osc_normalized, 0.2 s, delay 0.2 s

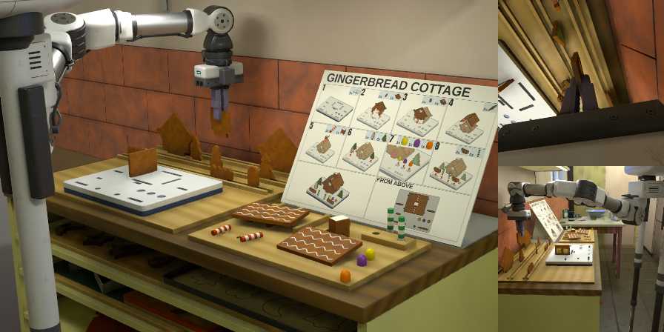R 843 0 990, 1 0 -100, 93 -36 0, 6. Base. Camera -681 -1102 1360, 80 54 -26, 55 -83 -2

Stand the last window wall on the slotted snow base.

[-0.283, -0.035, -0.012, -0.001, -0.001, -0.432, 1.00, 0.000, 0.000, 0.000]
